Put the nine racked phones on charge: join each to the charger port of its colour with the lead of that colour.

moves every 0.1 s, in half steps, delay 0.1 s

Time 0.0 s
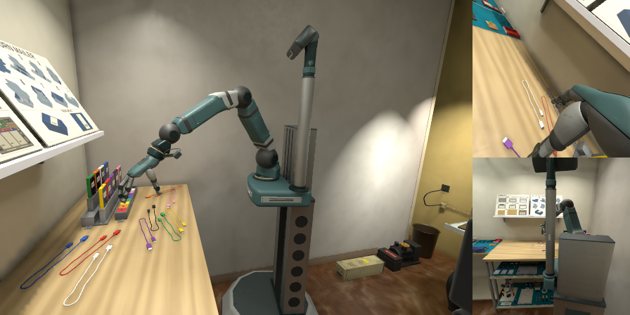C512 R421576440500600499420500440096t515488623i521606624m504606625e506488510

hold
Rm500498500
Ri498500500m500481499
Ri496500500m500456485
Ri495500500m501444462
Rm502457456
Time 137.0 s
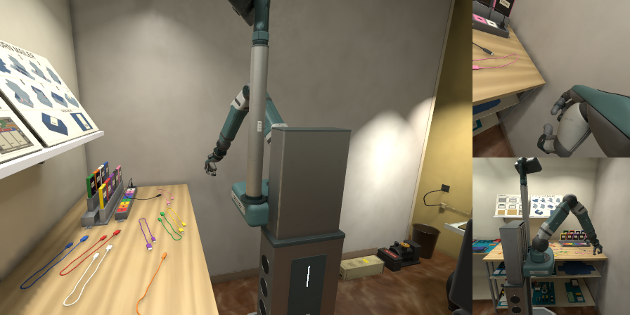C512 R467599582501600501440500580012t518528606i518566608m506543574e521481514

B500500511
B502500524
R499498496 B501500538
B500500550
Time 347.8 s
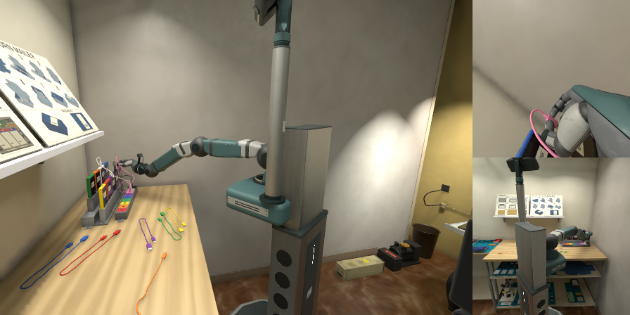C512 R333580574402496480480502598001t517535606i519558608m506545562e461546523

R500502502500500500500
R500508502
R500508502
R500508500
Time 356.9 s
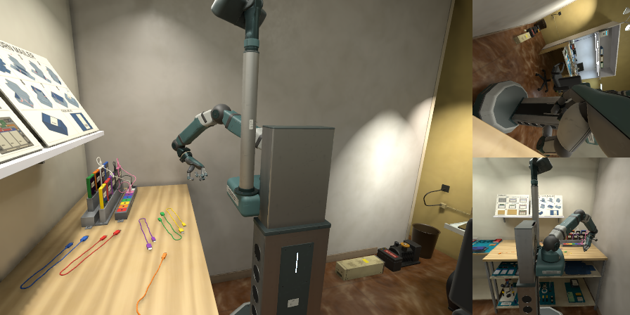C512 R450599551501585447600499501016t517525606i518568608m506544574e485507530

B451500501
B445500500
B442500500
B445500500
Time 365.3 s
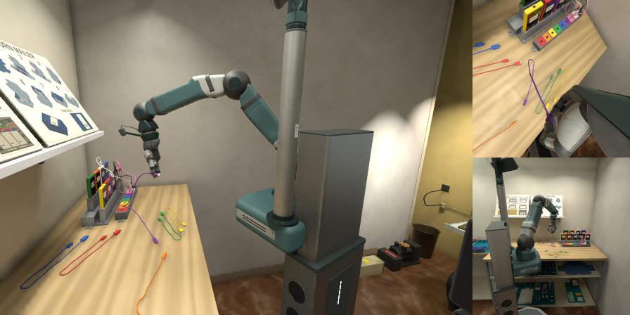C512 R426560458534574442481566573004t518533606i518560607m507545562e502479455

R489442523500452530500
R489442523504452528500
R493444522506452528500
R492444520510450526500
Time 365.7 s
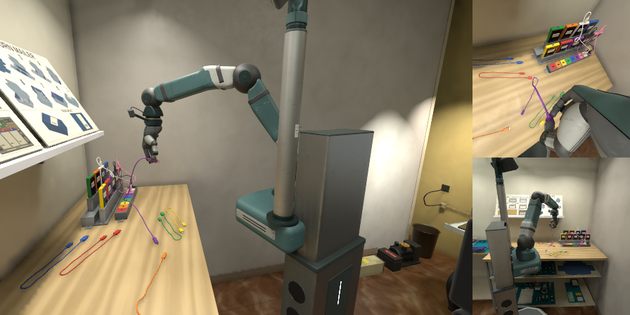C512 R424550463536581454448558562004t518533606i518560607m507545562e509475456

R492444520511450526500
R493444522513452525500
R495446521517452524500
R497446520519454523500t501512494i502489494
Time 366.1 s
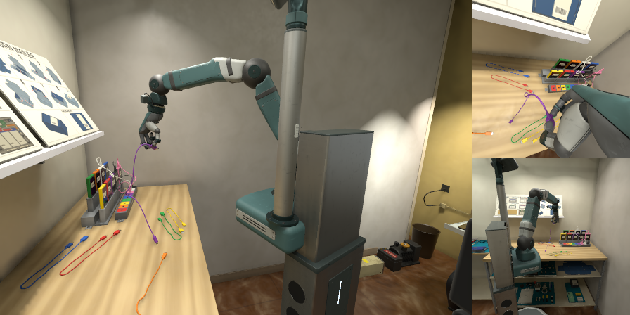C512 R422537469532592478416538538004t518533606i518560607m507545562e518470455

R497444520521454524500t502513493i503488493
R497444520525454523500t501512494i502489494
R499446520527456522500t501511495i501490495
R497448522529458521500t501510495i500491495
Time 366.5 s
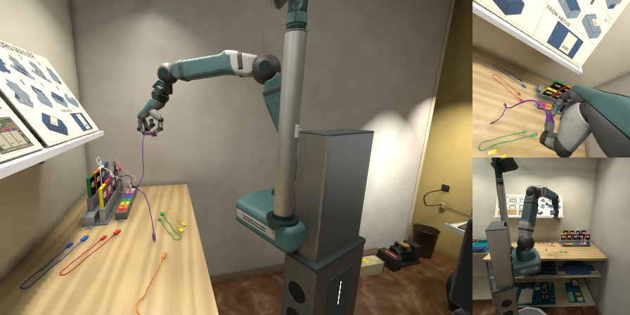C512 R421525475518598504402518512004t517533606i518560608m507545562e527467453

R495448527531458521500t501506497i501495498
R494448532535460519500
R492448541537462521500
R487450553539466520500
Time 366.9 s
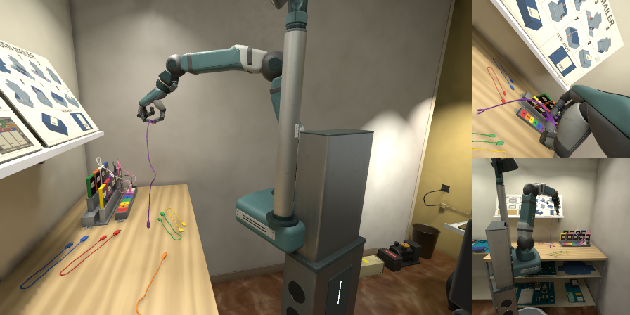C512 R419515481501596528401505487004t518533606i518560608m507545562e532466452

R483456570538476518500t501507497i501494497
R478462587535484515500t501508496i501493496
R476476598527496511500t501510495i501492495
R476488604518504508500t501511494i502490495
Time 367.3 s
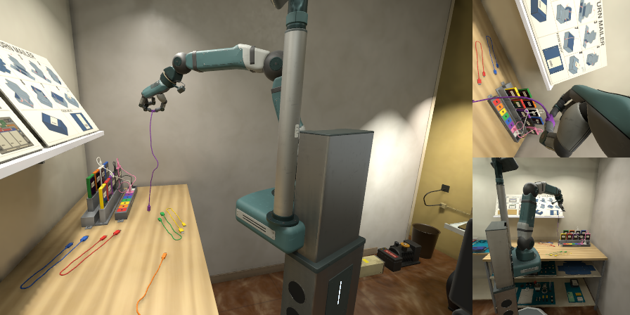C512 R414505498483584551404498472004t518533606i518560608m507545562e534465453

R477496608509512507500t501512493i502489494
R480502609504516505500t501514493i502488494
R484504610504516505500
R489504610504516505500
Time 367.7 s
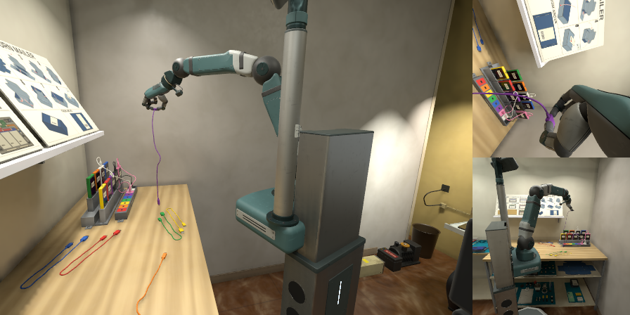C512 R409505524485580558402496482004t517533606i518560608m507545562e523469462

R493504611502516506500
R498504611502516506500
R502504612504516505500
R506504611503516503500
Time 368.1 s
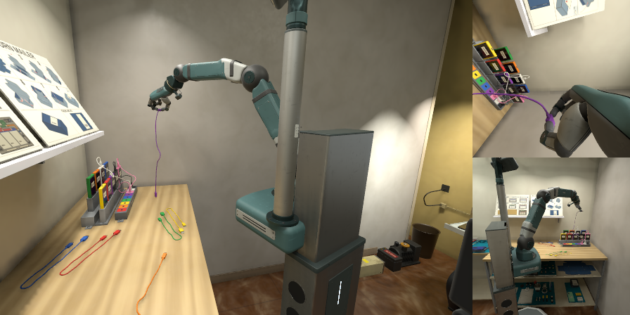C512 R408505544489579561401493492004t517533607i518560608m507545562e517474469

R510502611503516503500
R515504612504514505500
R519504610506514504500
R522502607503514503500
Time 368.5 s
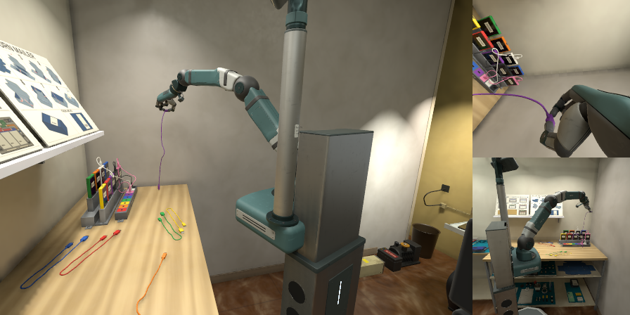C512 R411506571495577564401490504004t517533607i518560608m507545562e509484483

R523502600503514503500
R522502590503512503500
R520502572503510503500
R516502551503506501500
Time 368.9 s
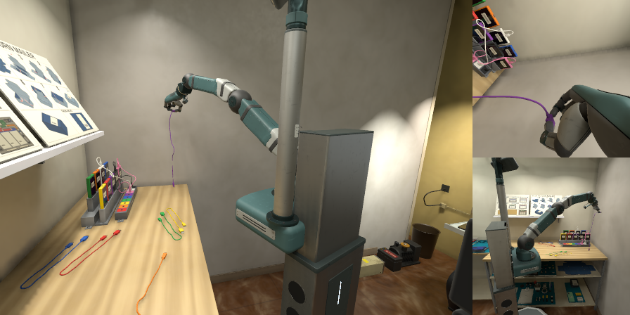C512 R415507590499576565402488513004t517533607i518560608m507545562e504496495

R510500528503504501500t502512494i502489494
Rt501508496i501493496
Rt501506497i501494497
hold
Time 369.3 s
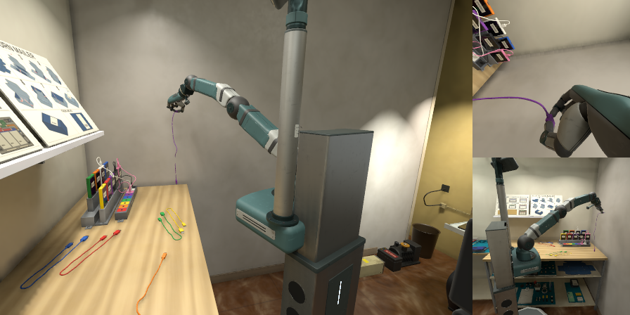C512 R416507593500576565402487515004t517533607i518560608m507545562e503500498

hold
hold
hold
hold
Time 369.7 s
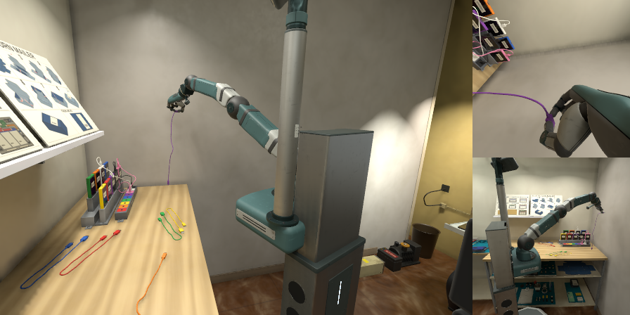C512 R416507593500576566402487515004t518533607i518560608m507545562e503499498

hold
hold
hold
hold
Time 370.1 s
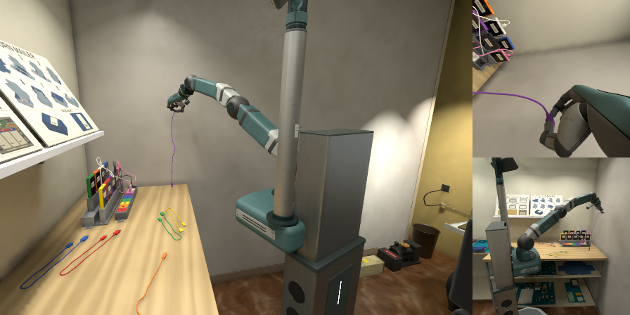C512 R416507593500576566402487514004t518533607i518560608m507545562e503499498

hold
hold
hold
R496518495494502500500
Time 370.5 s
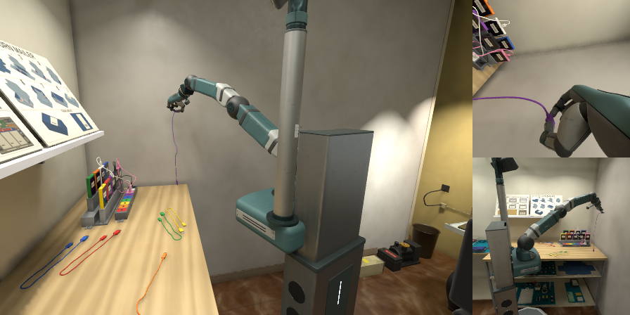C512 R416507593500576566402487514004t518533607i518560608m507545562e503499498

R491538488490504502500
R484550478487502500500t501507497
R476552464486500497500
R465556449487494492500
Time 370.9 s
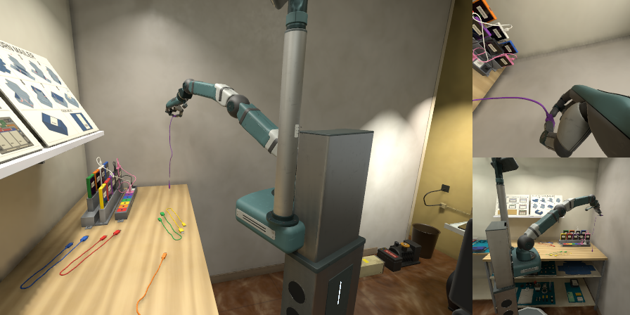C512 R414515589501580560402488517004t518533607i518560608m507545562e503498496

R456558437488490490500
R456562431487492492500
R458566430486496497500
R460570438487502505500t501508496i501493496
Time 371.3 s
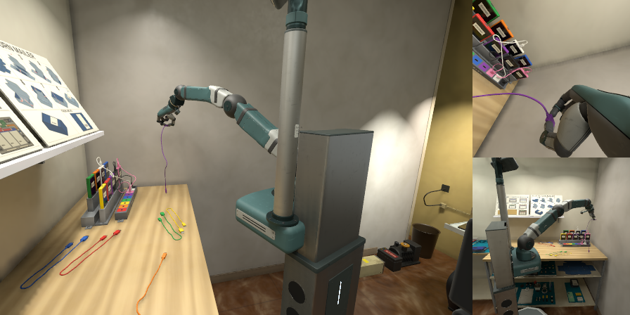C512 R405529576503586552401496513004t518533607i518560608m507545562e500498493

R463576443487506511500t501507497i501494497
R465580445485510516500t501508496i501492496
R468584448484514521500t502510495i502491495
R470586451481518524500t501511494i502490494
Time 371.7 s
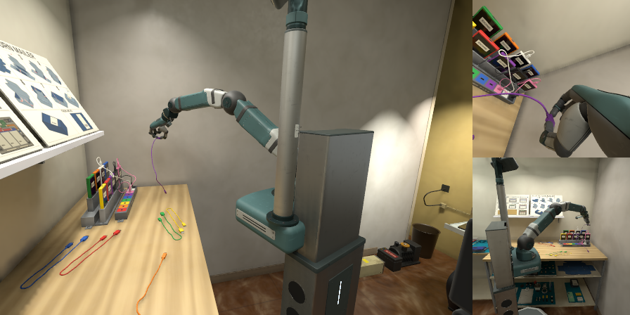C512 R397548562496591541403487520004t518533607i518560608m507545562e499494486

R474588456478522527500t501513493i502489494
R476590464474526533500t501514492i502488493
R479586471472528534500t502515492i503487493
R483582476470528534500
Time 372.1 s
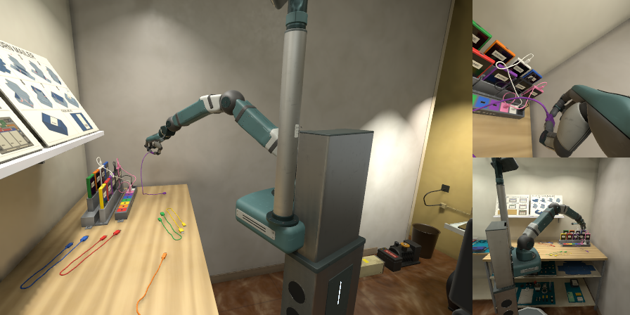C512 R391567554481595526414471542004t518533607i518560607m507545562e496496485

R485576482470528534500
R484572486469528537500
R482564492469528537500t501512493i498488493
R478560493468526535500t502513493i498487492
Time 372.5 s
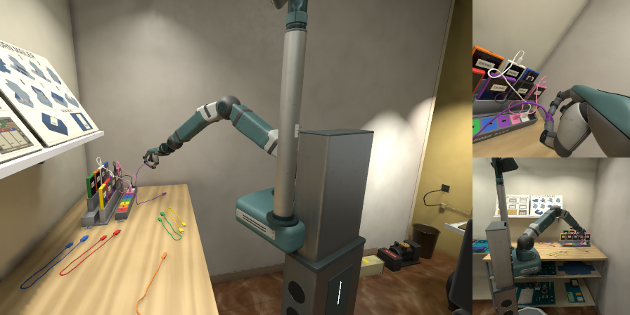C512 R387581551463592512431464563003t518534606i522560608m507545562e494500486

R477556496468524535500t503514493
R473552497467524538500t503515492
R471550498467522538500t502515492
R468546501466520536500
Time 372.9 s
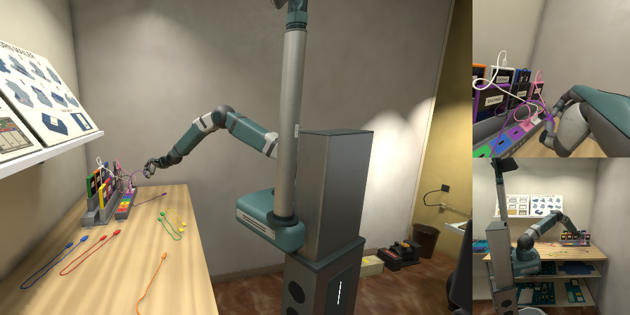C512 R381592549440580499454467582004t518533607i518560608m507545562e489509489

R468544501464520536500
R468540501466518536500
R468540501468516535500
R465538498472512529500
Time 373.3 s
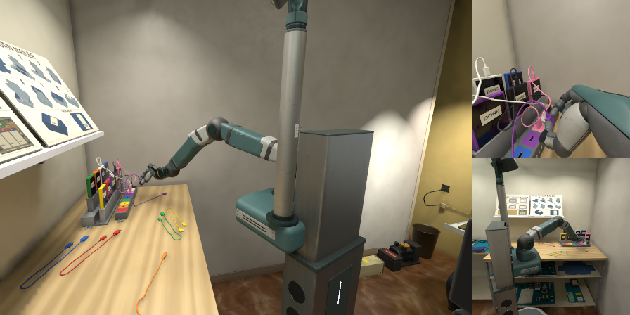C512 R372602549419558490476482595004t518533607i518560608m507545562e482525491

R463536497478508523500
R461530497488502513500t501513493i502488494
R463524497494500506500t501511494i502490495
R466518495499498503500t500507496i501494497
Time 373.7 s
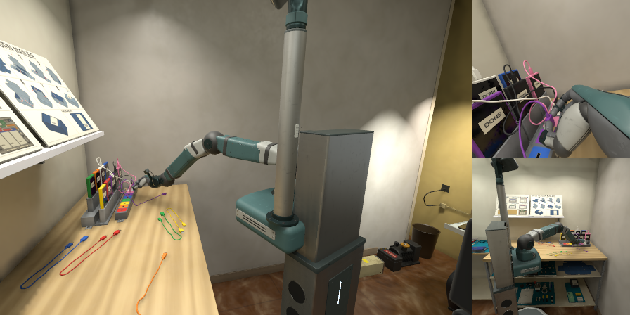C512 R363608548413547487480491598004t518533607i518560608m507545562e479539490

R471514496
R482508498500498500500
R496504499
hold
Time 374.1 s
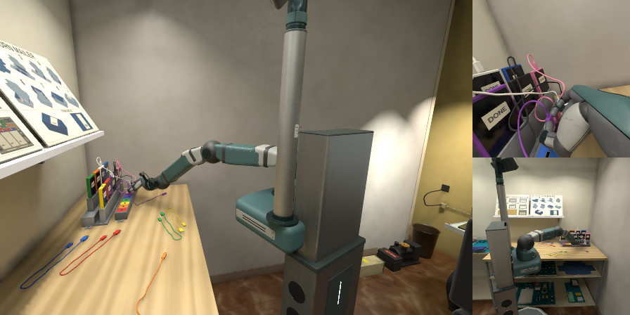C512 R359610547413547485479491597004t518533606i518560608m507545562e478545490

hold
hold
hold
hold
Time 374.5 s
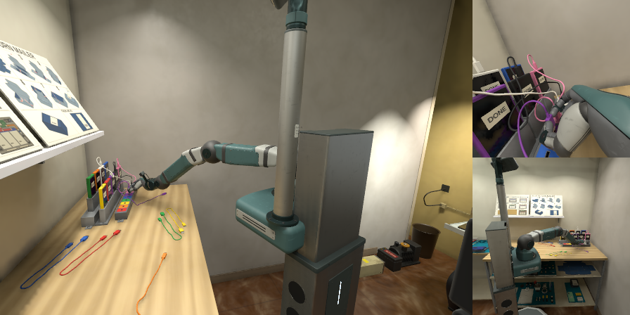C512 R359610547413547486479491597004t518533606i518560608m507545562e478545490

hold
hold
hold
hold
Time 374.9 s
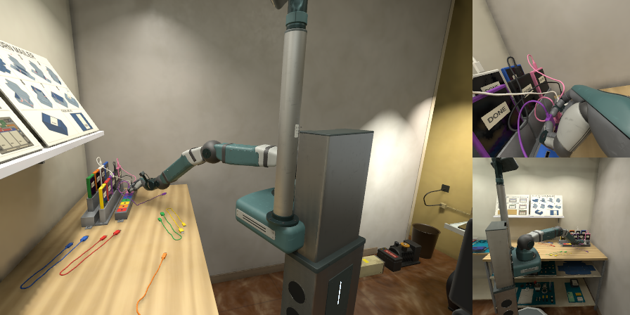C512 R359610547413547486479491597004t518533606i518560608m507545562e478545490

hold
hold
hold
hold
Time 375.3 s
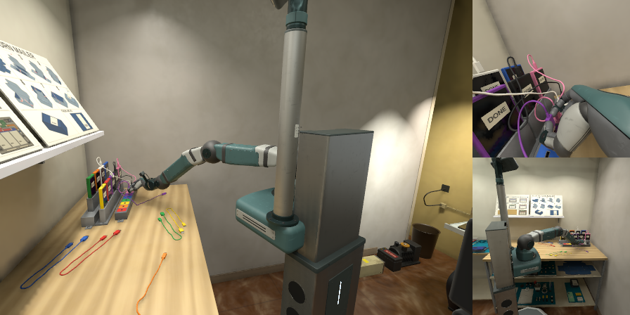C512 R359610547413547486479491597004t518533606i518560608m507545562e478545490

hold
hold
hold
hold
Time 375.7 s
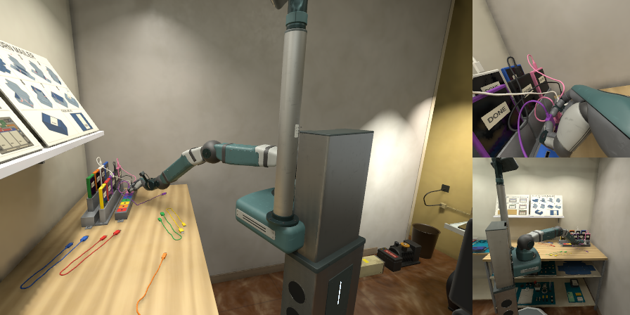C512 R359610547413547486479491597004t518533606i518560608m507545562e478545490

hold
hold
hold
hold
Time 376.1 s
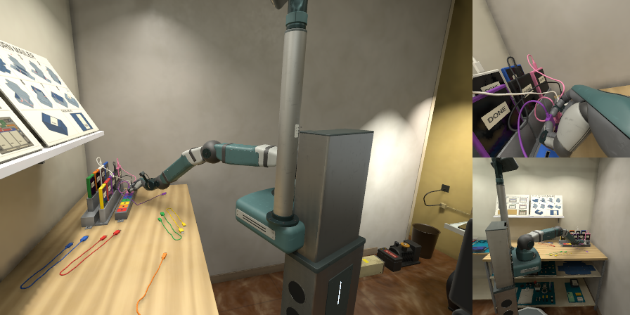C512 R359610547413547486479491597004t518533606i518560608m507545562e478545490

hold
hold
hold
hold
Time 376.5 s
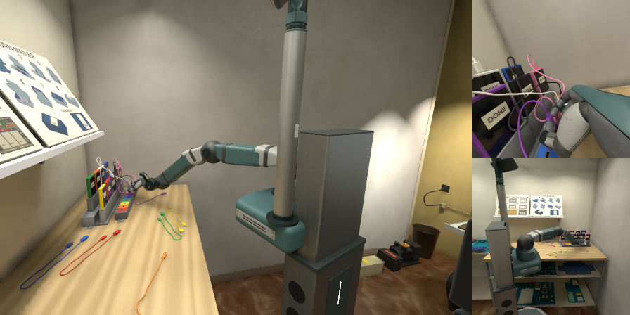C512 R359610547413547486479491597004t518533606i518560608m507545562e478545490

hold
hold
hold
hold
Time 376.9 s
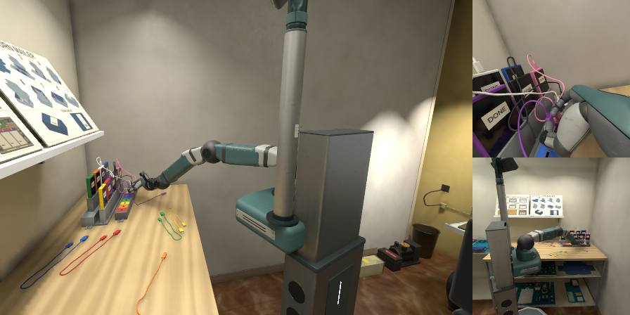C512 R359610547413547486479491597004t518533606i518560608m507545562e478545490

hold
hold
hold
hold
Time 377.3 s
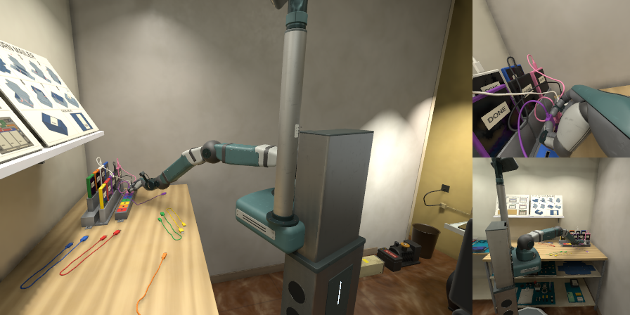C512 R359610547413547486479491597004t518533606i518560608m507545562e478545490

hold
hold
hold
hold
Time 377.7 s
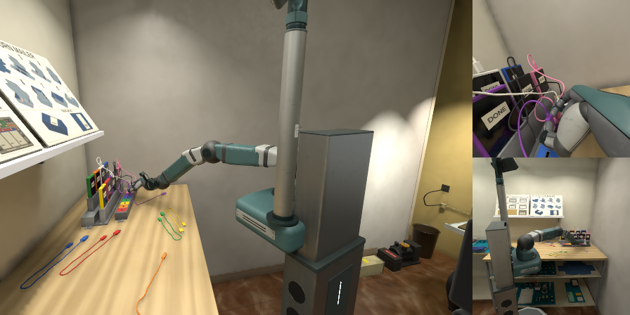C512 R359610547413547486479491597004t518533606i518560608m507545562e478545490

hold
hold
hold
hold
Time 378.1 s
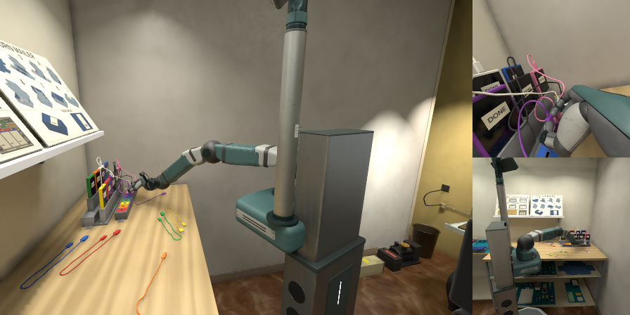C512 R359610547413547486479491597004t518533606i518560608m507545562e478545490

hold
hold
hold
hold
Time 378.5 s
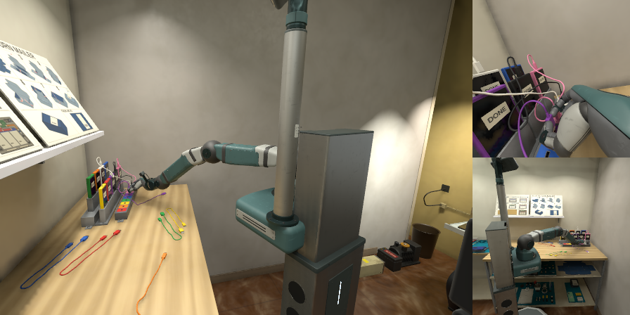C512 R359610547413547486479491597004t518533606i518560608m507545562e478545490

hold
hold
hold
hold
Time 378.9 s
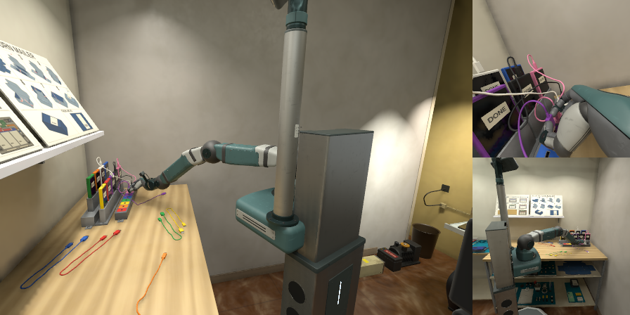C512 R359610547413547486479491597004t518533606i518560608m507545562e478545490

hold
hold
hold
hold
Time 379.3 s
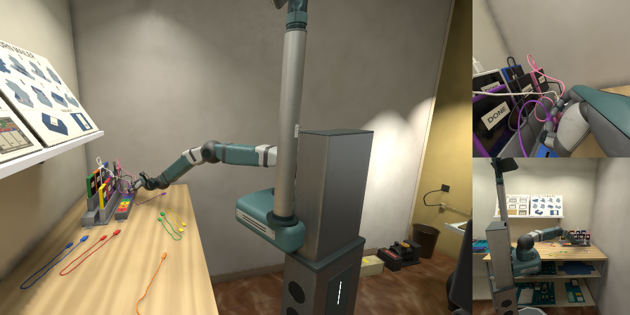C512 R359610547413547486479491597004t518533606i518560608m507545562e478545490

hold
hold
hold
hold
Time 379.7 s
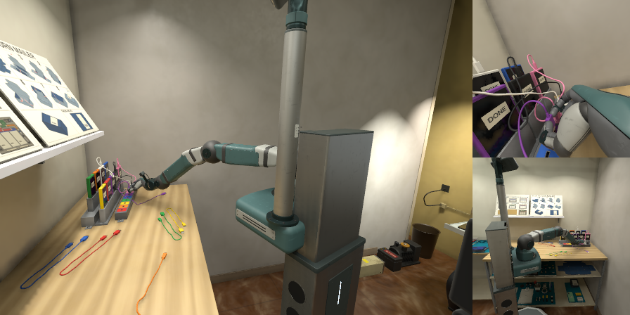C512 R359610547413547486479491597004t518533606i518560608m507545562e478545490

hold
hold
hold
hold
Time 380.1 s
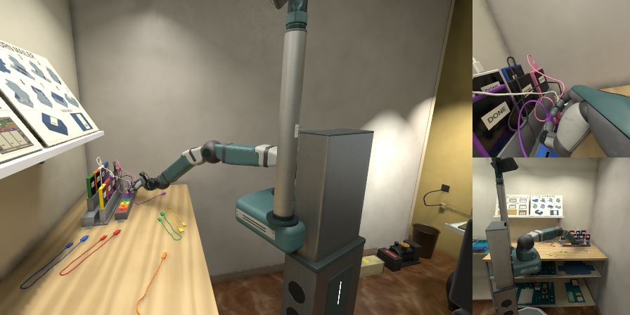C512 R359610547413547486479491597004t518533606i518560608m507545562e478545490

hold
hold
hold
R498502501501500504500
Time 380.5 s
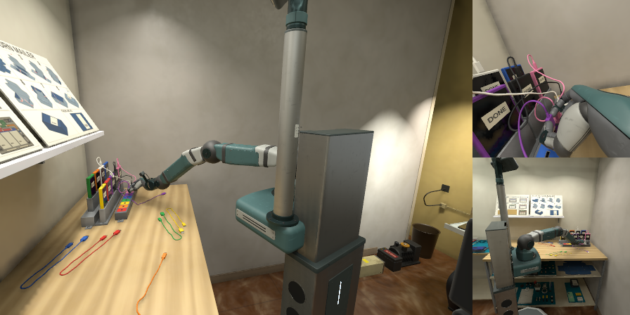C512 R359610547413547486479491597004t518533606i518560608m507545562e478545490

R498506501503500508500t501510496i502491496
R498510501t501510495i502491495
R498512501
R500512500
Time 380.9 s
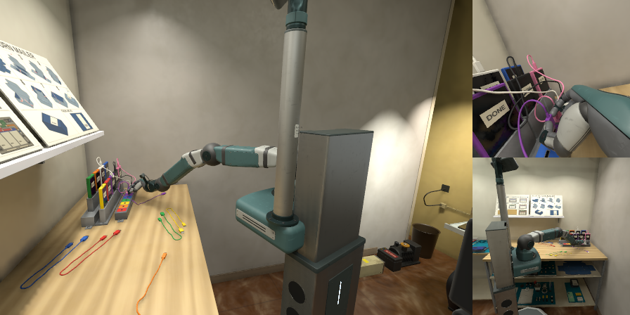C512 R358612547411544486479489597004t518533607i519560608m507545562e478549490

R499512498
R499512498
R499514498t501513494i502489494
R502512499t501515493i502487493
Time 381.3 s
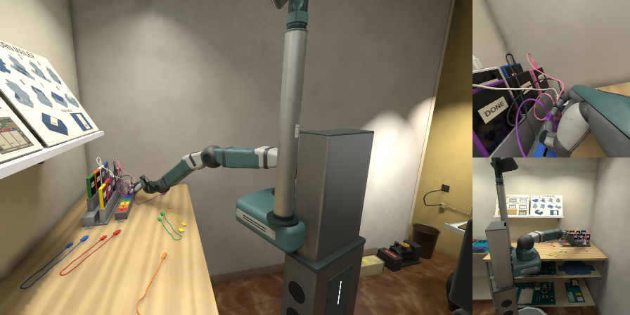C512 R358613547411544486479489597004t519533606i519560608m507545562e478551490

Rt501517491i502485491
R501510502t501518490i502483490
R499510503t502520488i503481488
R496508501t502521487
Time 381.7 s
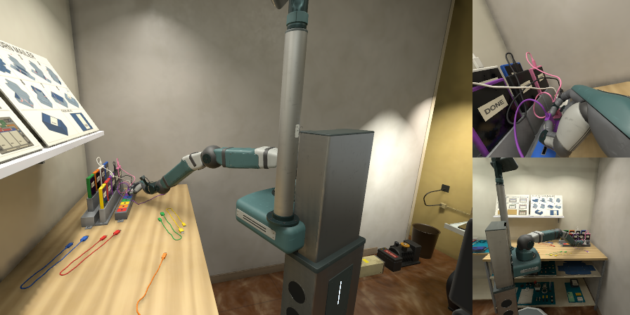C512 R359614547411544486479489597004t519534606i521560608m507545562e478551490

R496508499
hold
R500510500
hold
